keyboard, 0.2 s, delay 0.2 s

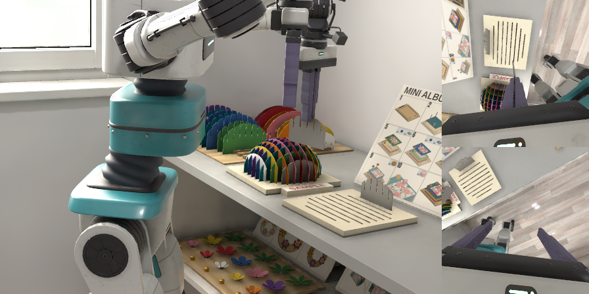R 144 247 1400, 0 100 0, -11 0 -99, 128. L 222 353 1711, 0 100 1, -71 0 -70, 1. Base. Camera 573, 1 25 97, 100 -4 0

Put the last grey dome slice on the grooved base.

L> d10 f20 s37 e4 x1
